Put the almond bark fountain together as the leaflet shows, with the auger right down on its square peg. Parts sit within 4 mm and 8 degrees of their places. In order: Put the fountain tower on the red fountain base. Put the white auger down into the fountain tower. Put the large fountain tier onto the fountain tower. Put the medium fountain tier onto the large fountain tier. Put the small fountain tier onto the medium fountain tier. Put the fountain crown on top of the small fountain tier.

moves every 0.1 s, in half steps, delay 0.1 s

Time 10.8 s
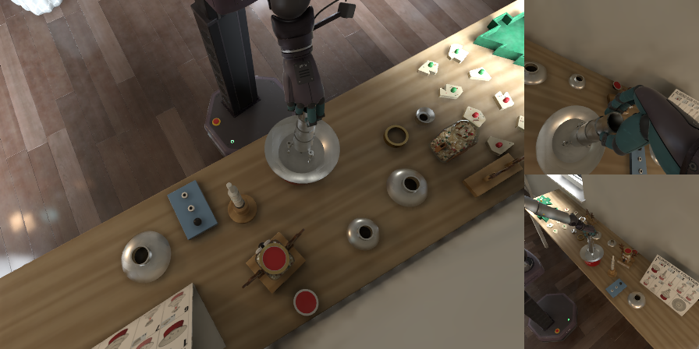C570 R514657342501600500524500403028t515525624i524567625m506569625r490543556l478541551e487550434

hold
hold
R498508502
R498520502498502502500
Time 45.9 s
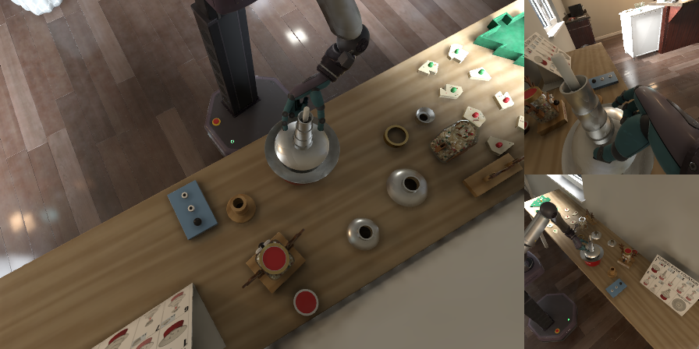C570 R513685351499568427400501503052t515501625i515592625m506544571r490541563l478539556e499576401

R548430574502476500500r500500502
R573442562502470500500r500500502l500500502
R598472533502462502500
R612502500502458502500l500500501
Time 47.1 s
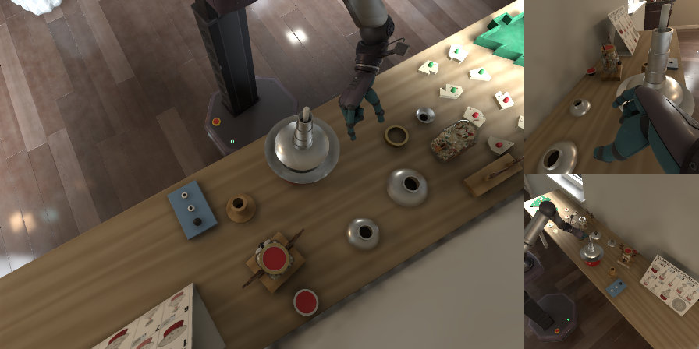C570 R559693345542572445421500439052t515501625i515592625m506544574r490541566l479540559e510585401

R584578426504454502500
R584578426502458502500
R578574430502464502500
R573568438500470502500
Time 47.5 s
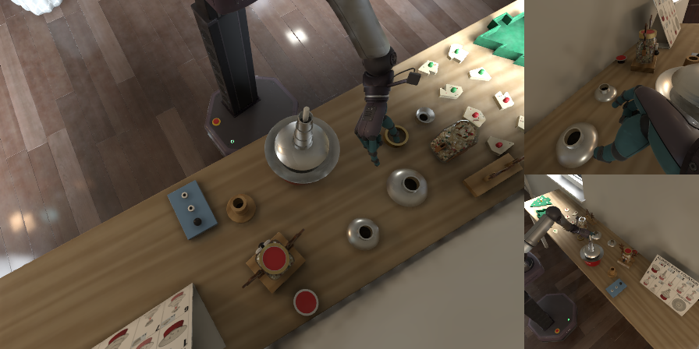C570 R573706334552574458437500422052t515501625i515592625m506544574r490541566l479540559e513599396

R560554453500478500500
R544540466500484500500
R525522481
R509510489
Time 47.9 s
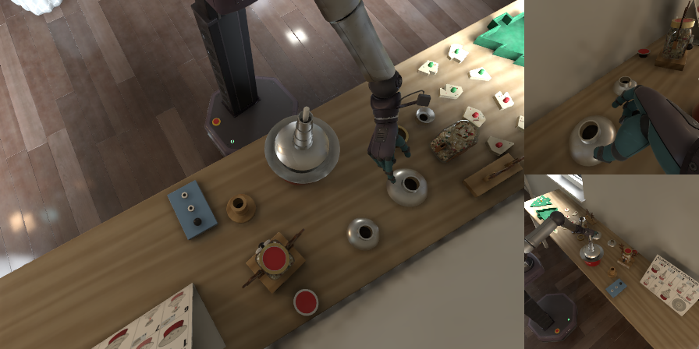C570 R582713328556574463446500416052t515501625i515592625m506544574r490541566l479540559e516607394

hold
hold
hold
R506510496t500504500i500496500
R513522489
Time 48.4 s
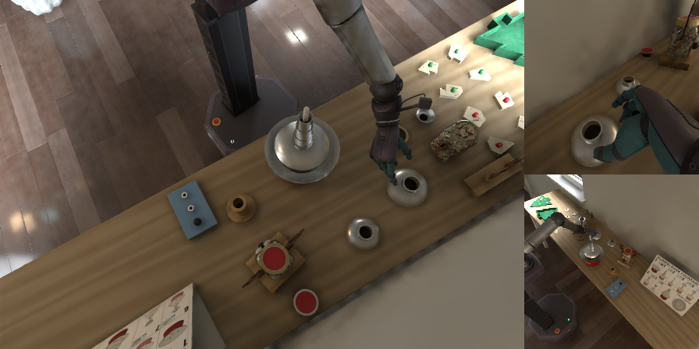C570 R583714327556574464446500416052t515501625i515592625m506544574r490541566l479540559e516610394

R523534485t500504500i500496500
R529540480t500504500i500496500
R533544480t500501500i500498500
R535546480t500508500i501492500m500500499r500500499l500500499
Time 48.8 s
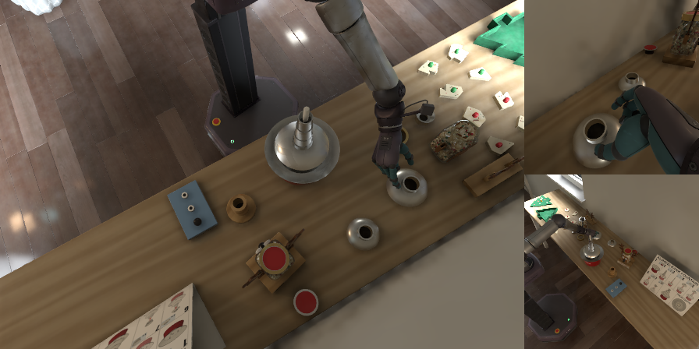C570 R587720324556574464446500416044t515506625i515587625m506544574r490541566l479540559e519619394

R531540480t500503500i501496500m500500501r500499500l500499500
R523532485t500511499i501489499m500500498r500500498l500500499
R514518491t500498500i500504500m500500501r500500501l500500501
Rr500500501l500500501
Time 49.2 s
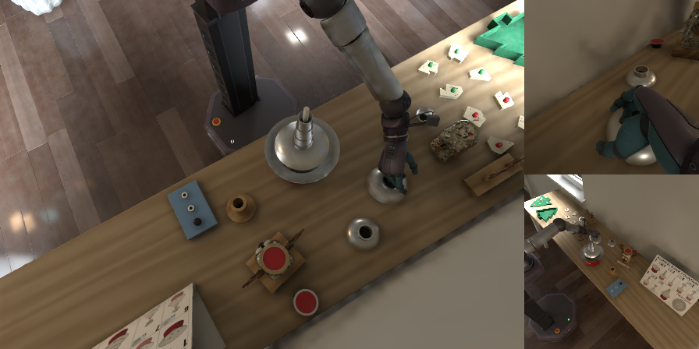C570 R592726321556574464446500416035t515512624i516580625m506544574r490540565l479539559e521627395

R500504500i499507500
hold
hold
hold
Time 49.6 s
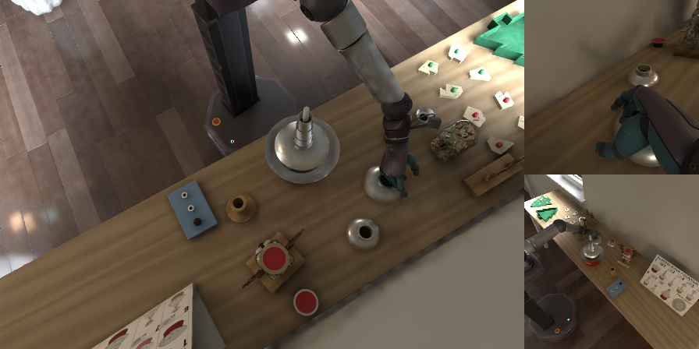C570 R592727320556574464446499416041t515509625i515585625m506544574r490540566l479539559e521629395

R490490507500504498500t500493500i500507500r499500500
R481476513500510498500
R465460524500520498500
R450450533500530498500
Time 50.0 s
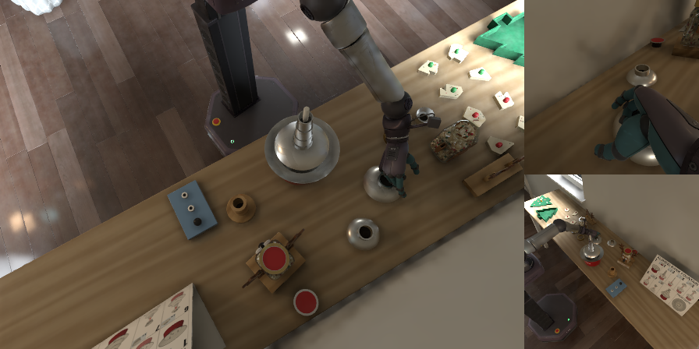C570 R591726321556574463445500417048t515504625i515591625m506544574r490540566l479539560e521627395

R438452541500538500500
R430456544500544500500
R426462544500544500500
R426468544500540500500
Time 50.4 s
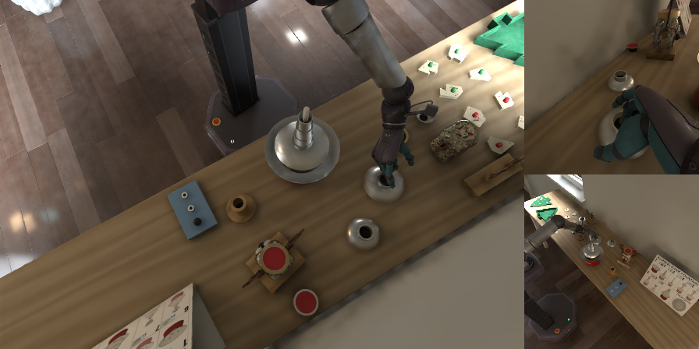C570 R581718327547574452428500431051t515502625i515592625m506544574r490540566l479539560e520615395

R432478538500532500500
R443488529500524500500
R463494516
hold
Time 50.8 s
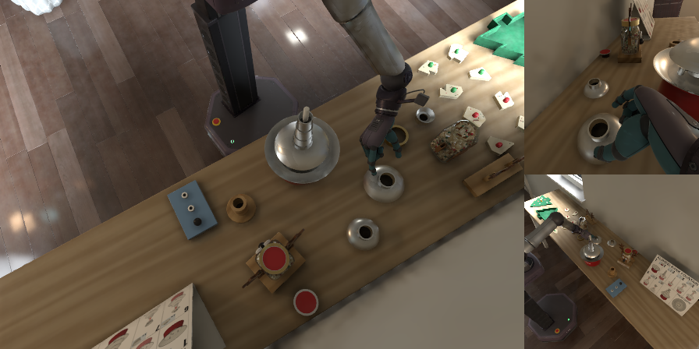C570 R571714333538574444417500444051t515502625i515592625m506544574r490540566l479539560e519611396

hold
hold
R496498502
hold
hold
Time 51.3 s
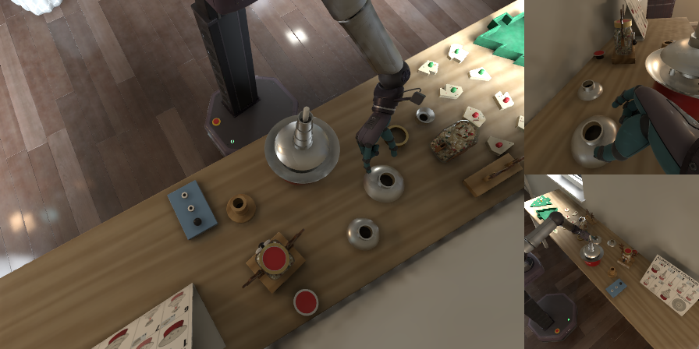C570 R569714333537574444416500446051t515502625i515592625m506544574r490540566l479539560e519610396

R504510494t500504500i500494500
R509522486
R517534477i500495500
R519542471t500503500i500498500
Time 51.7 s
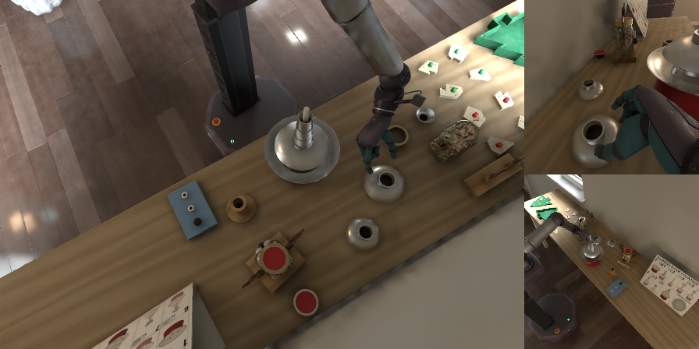C570 R571717331537574444416500446045t515505625i515587625m506544574r490540566l479539560e520614395

R520544469500500500500t500502500i500496500
R520546469t500509500i501489500m500500498r500500498l500500498
R519538471t500502500i500497500m500500499r501500500l501500500
R513530475i500504500m500500501
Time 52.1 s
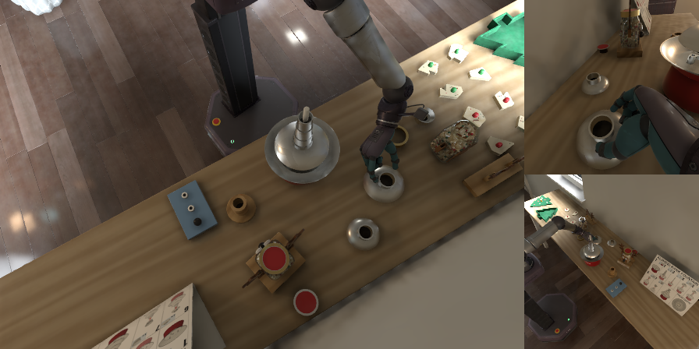C570 R574724327536574444416500446036t515511625i515579625m506544573r490540565l478539559e522622395

R507518484t500497500m500500501r500500501l500500501
hold
hold
hold
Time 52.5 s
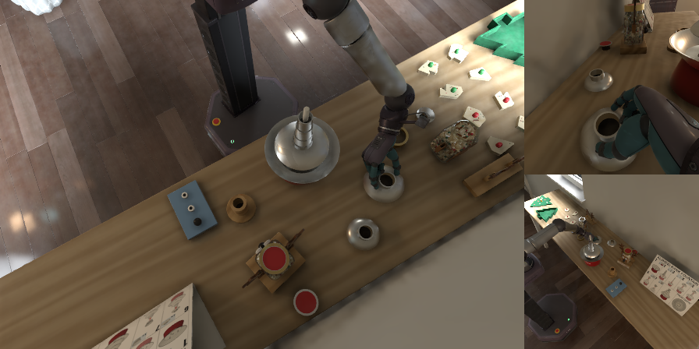C570 R576727324536574444416500446041t515508625i515585625m506544574r490540566l478539560e523628396

hold
Rt500504500i500495500
hold
Rt500504500i500495500
Rt500503500i500495500
Rt500503500i500495500
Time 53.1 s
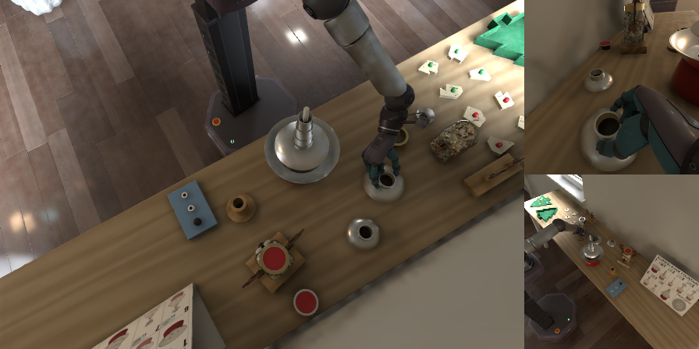C570 R576727324536574444416500446034t515512625i515580625m506544574r490540566l478539560e523628396

Rt500503500i500495500
Rt500504500i500495500
hold
Rt501512498i501489498m500500498r500501498l501500498
Rt501520496i502481496m500500497r500500497
R498490502t501521496i502479495m500500497r500500497l501500497
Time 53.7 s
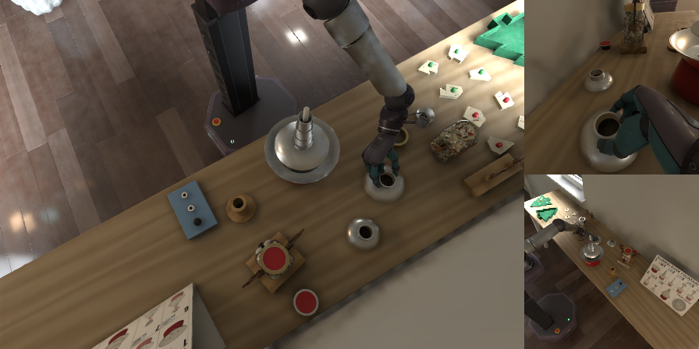C570 R576727324536574444416500446029t515515625i515575625m506544573r490540565l479539559e523628396

R498476502t502523495i503477494m500500497r500500497
R498458500m500500497r500500497l501500497
R496446500m500500497r500500497
R496450500m500500497r500500497l500500498
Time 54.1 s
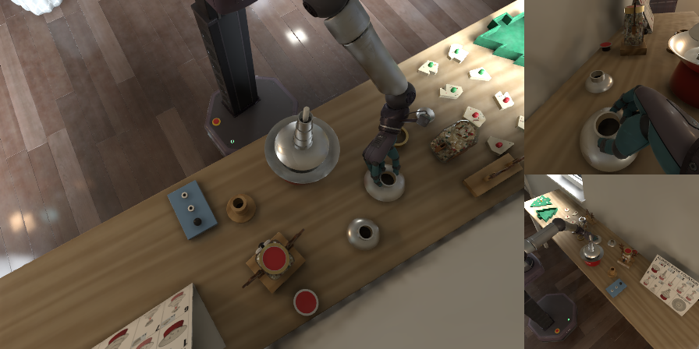C570 R576723324536574444416500446028t515516624i516575625m506544569r490540561l479539555e522624395

R496468500m500500497r500501497l500500498
hold
R498494500m500500497r500501498l500501498
hold
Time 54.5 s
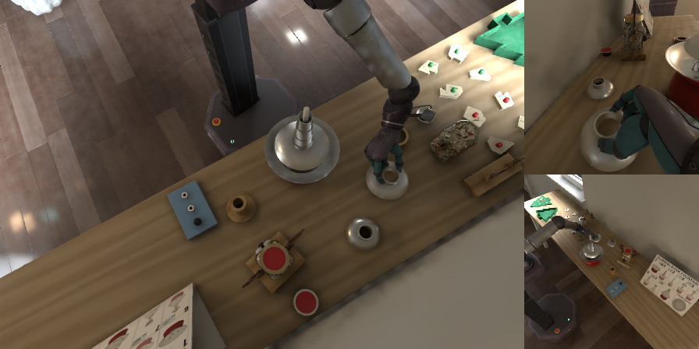C570 R576719324536574444416500446028t515516624i516575625m506544566r490541558l479539553e521621395

hold
R494482502m500501499r500501499l500501499
R488464505
R478436505
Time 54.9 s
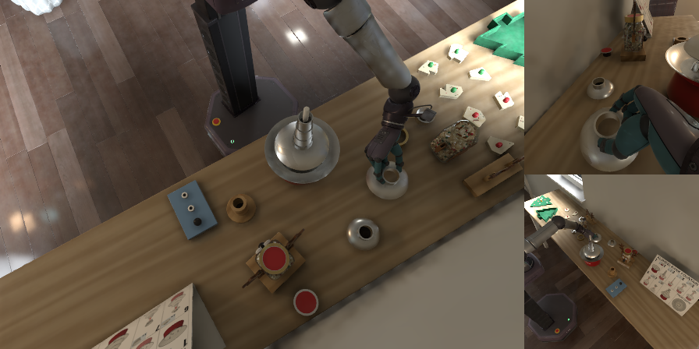C570 R576717324536574444416500446028t515516624i516575625m506544563r490541557l478541551e521619395

R470414508r499501499l500501499
R462392510
R455380512502498500500
R451372515
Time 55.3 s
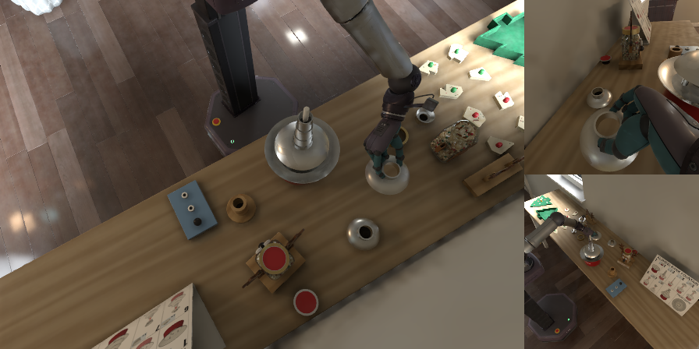C570 R571704325537574444416500446028t515516624i516575625m506545563r490542556l478542551e515603395

R447370515500496500500
R445370515
R443372515500496500500
R439374515
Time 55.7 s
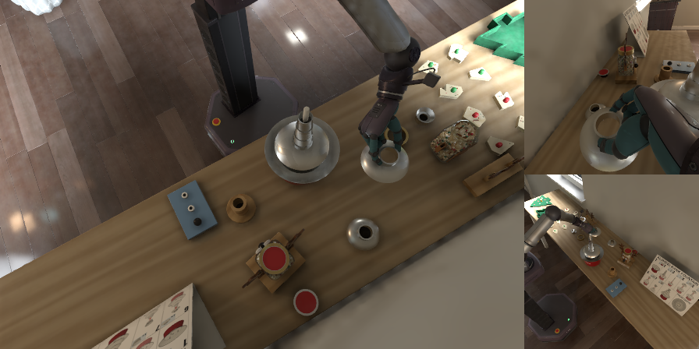C570 R564685328538574444417500444028t515516624i516575625m506545563r490542556l478542550e507588397

R437374517500496500500
R433376519
R429378520500496500500
R423384520
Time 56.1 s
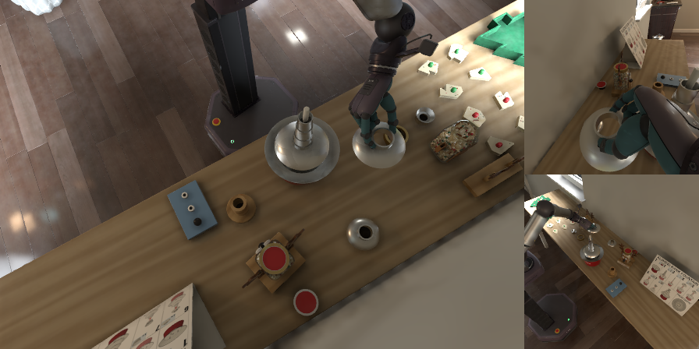C570 R554665330539574445418500442028t515516624i516575625m506545563r490542556l478542550e495571404

R417388522
R407396525500498500500
R399406529500496500500
R389424532
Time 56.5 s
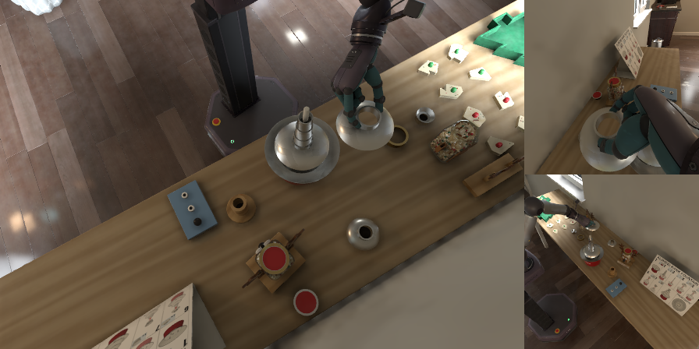C570 R540644334540574446419501441028t515516624i516575625m506545563r490542556l478542550e479554420

R382448534
R384480534500498502500t504523496r500501500
R393508532
R419526524
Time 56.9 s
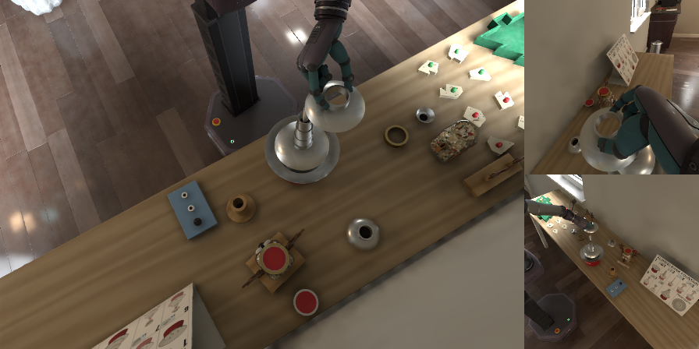C570 R521637340541574447420500440029t516516624i516574625m506545563r490543556l478542550e470547435

R445534515
R468526508t501523496i502478495
hold
R494504502
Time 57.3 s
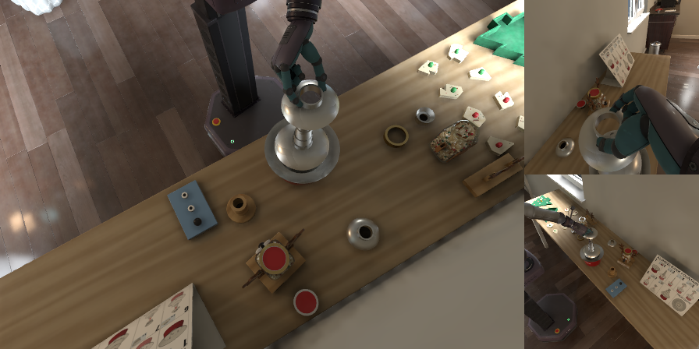C570 R512642342540574447420500439029t517516625i515575625m506545563r490543556l478542550e469546436

hold
hold
hold
R498510504500500498500t500522495
R498524504
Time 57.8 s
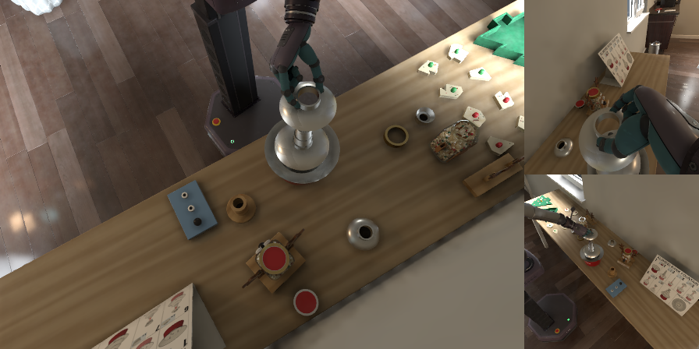C570 R512642342540574447420500440028t517516625i515575625m506545563r490543556l478542550e469546436

R496544504
R498558502e505520446
R498572502
R498578502498500500500
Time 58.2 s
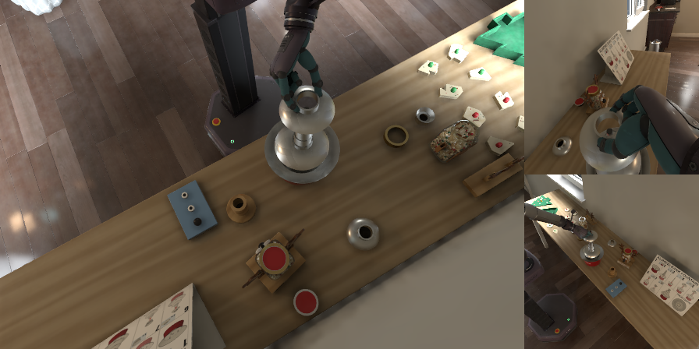C570 R512649343541574447420500440028t516516624i515575625m506545563r490543556l478542550e470549429

R498580502
R498576502
R498566502
R496552502
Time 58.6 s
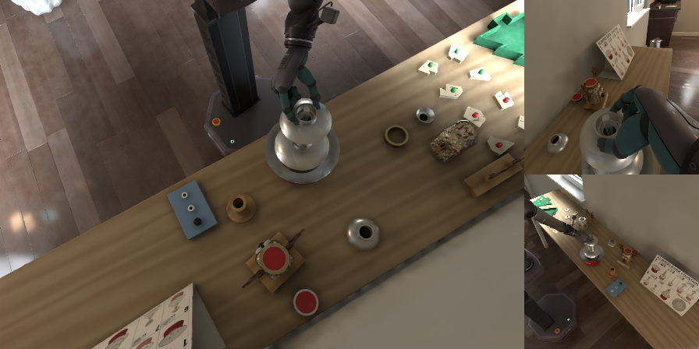C570 R512662342541574446420500440028t516516624i515575625m506545563r490543556l478542550e472555417

R496538502
R498528502
R498524502
R498522502
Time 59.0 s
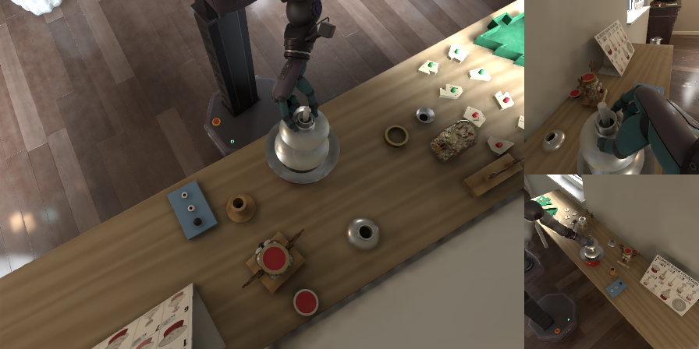C570 R512669343541574446420500440028t516516624i515575625m506545563r490543556l478542550e474558412

R498528502
R498534502
R498540502
R498540502
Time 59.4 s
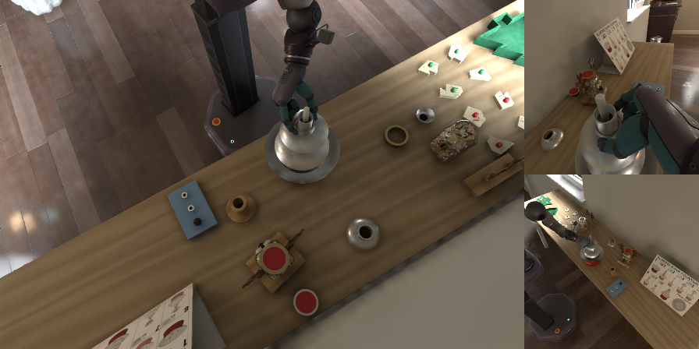C570 R512673343541574446420500440028t516516624i515575625m506545563r490543556l478542550e475561409

R498534502
R498526502
hold
R498506502
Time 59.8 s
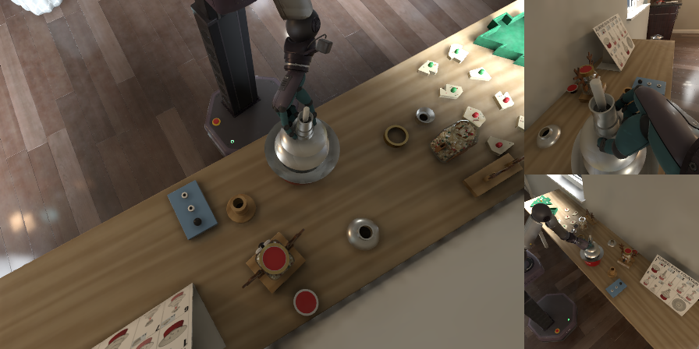C570 R512680343541574446420500440028t516516624i515575625m506545563r490543556l478542550e476565404

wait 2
Rt500511498i501488498
R498498502t499500500i500499500
Rt500498500i500502500
R496494506t500496500i500504500
R491486513t500491500i500510500m500499503r500499502l500499501
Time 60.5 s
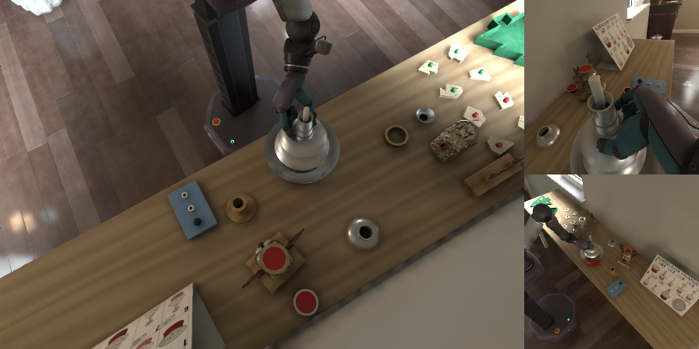C570 R512680343541574446420500440033t516513624i515578625m506545563r490543556l478542550e476565404

R485474519t500489500i500513500m500499506r500500504l501498505
R475460529t500493500i500509500m500500506r500499504l500499504
R472446535m500500506r500497504l501498504
R470430538m500500505r500497504l501499504e468442578
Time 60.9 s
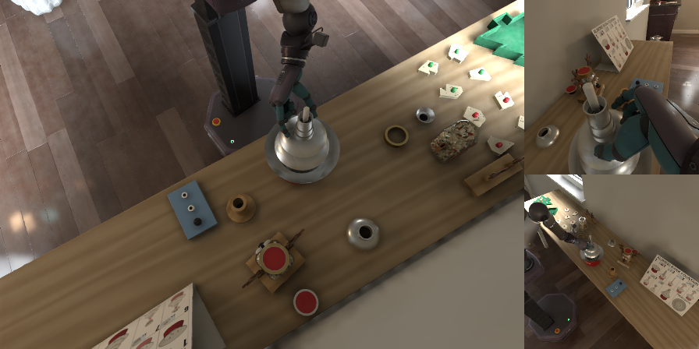C570 R509674347541574446420500440048t515504624i515589626m506544570r490541561l478540555e474560410

R474414533r500499504l501499504
R479396525m500500502r500501503
R485382519r500500502l500500502
R491382512r500500502
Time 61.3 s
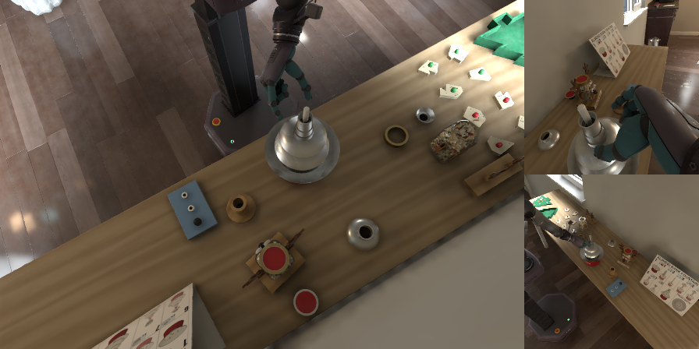C570 R505659351541574446420500440048t516504624i515589626m506544574r490540565l479539559e469549428

R494390508
R498412504
R500434502
R500460500
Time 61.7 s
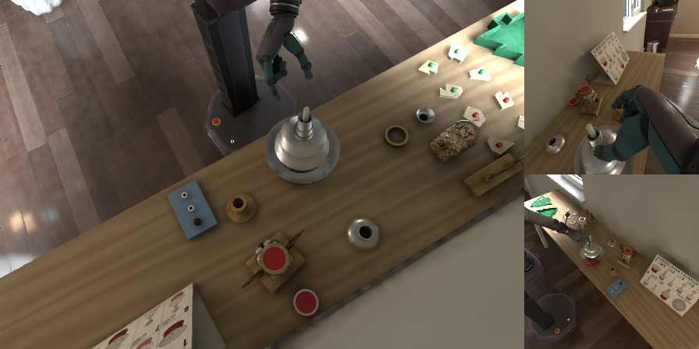C570 R505643352541574446420500440048t516504624i515589626m506544574r490540566l478539560e467544446

R498480500
hold
hold
hold
B501501499
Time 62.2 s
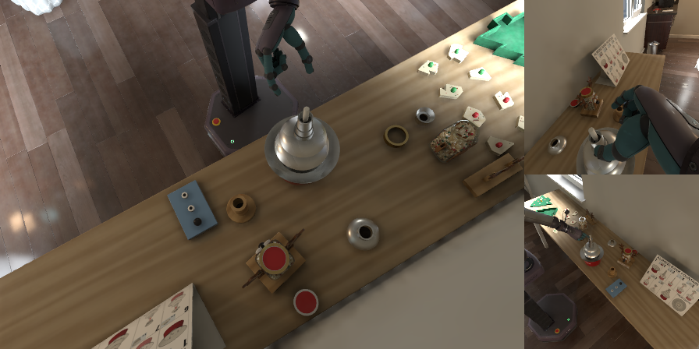C570 R505641352541574446420500440048t516504624i515589626m506544574r490540566l478539560e467543448

B507506494
B519515485
B532524474
B541531467
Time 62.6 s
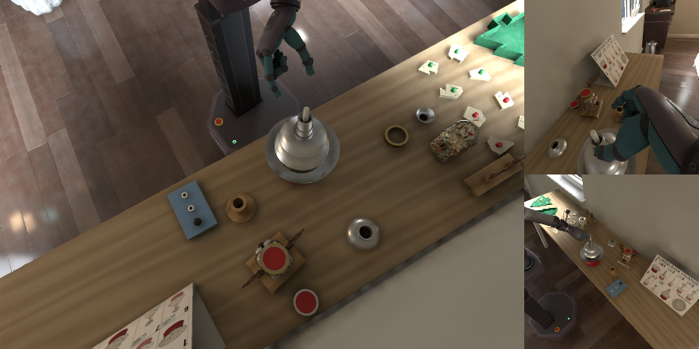C570 R506641350539574445419500442048t516504624i515589626m506544574r490540566l478539560e470543447

B544534465
B541532467
B532525473
B520516482
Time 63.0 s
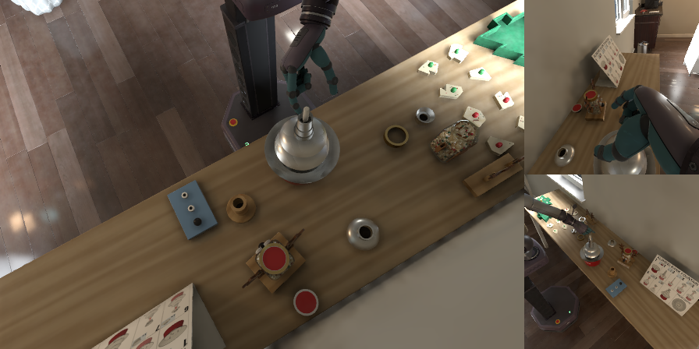C570 R518641337533574441413500451048t516504624i515589626m506544574r490540566l478539560e492543438

R489496504500500498500
R491496504
hold
hold
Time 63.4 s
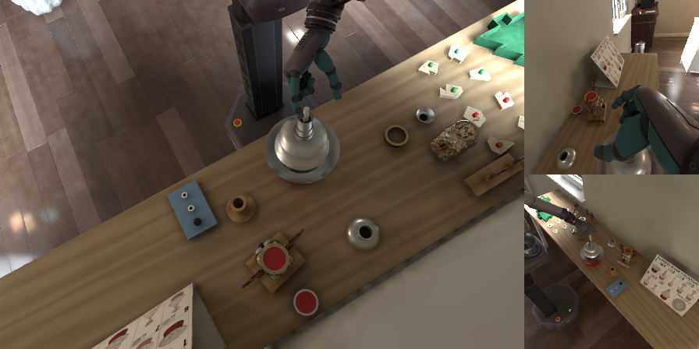C570 R516641337533574441412500452048t516504624i515589626m506544574r490540566l478539560e494543438

hold
hold
hold
hold
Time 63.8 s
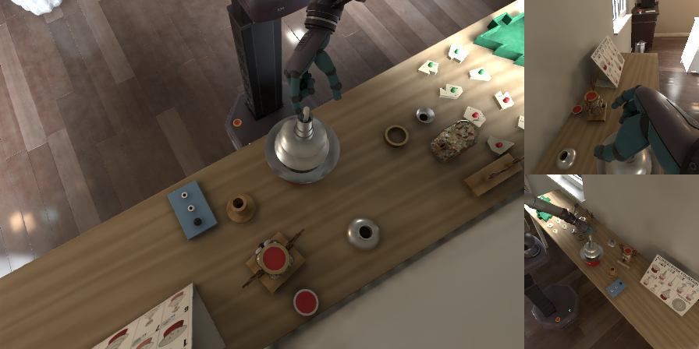C570 R518641337533574441412500452048t516504624i515589626m506544574r490540566l478539560e494543437

R508492490
R520488478
R542498457500502500500
R557518439502504500500
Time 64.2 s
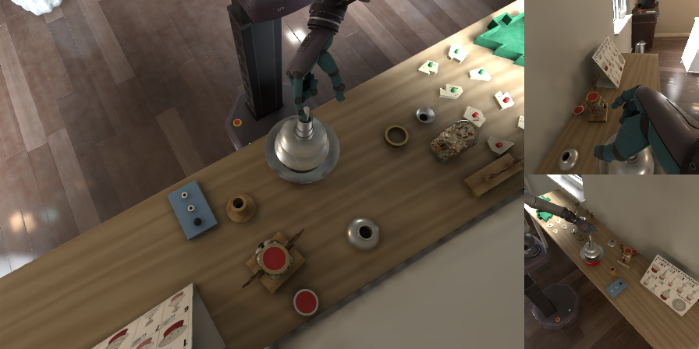C570 R520640333532574441412500452048t516504624i515589626m506544574r490540566l478539560e494544434

R567546427502506500500
R568572423502508502500
R565594430500508502500
R561608437500510502500
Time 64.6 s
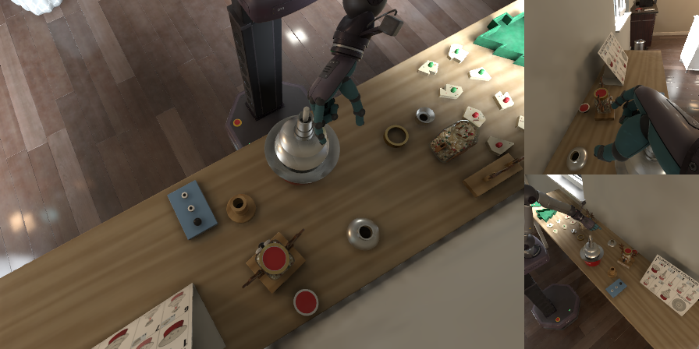C570 R531650321530575441410500456048t516504624i515589626m506544574r490540566l478539560e497551412

R554616444500510500500
R549622449500510500500
R546626454500510500500
R542628457500510500500
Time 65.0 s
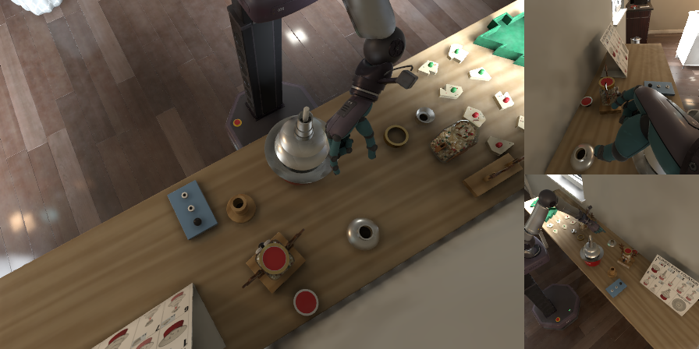C570 R540669312526575439408500461048t516504624i515589626m506544574r490540566l478539560e506566392

R539630460502510502500
R537630460502510502500
R535630462502508502500e550624433
R535630462500508500500
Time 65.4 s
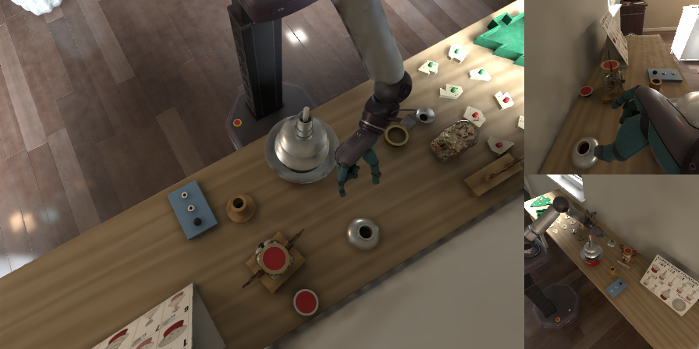C570 R546688305522576439406500465048t516504624i515589626m506544574r490540566l478539560e513580382

R533622463500506500500
R532610465500506500500
R525588471
R520564478
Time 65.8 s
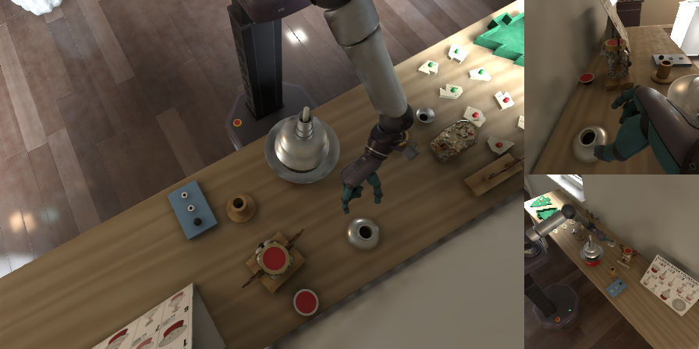C570 R552710298519577439405500469048t516504624i515589626m506544574r490540566l478539560e523604373

R511536485
hold
hold
hold
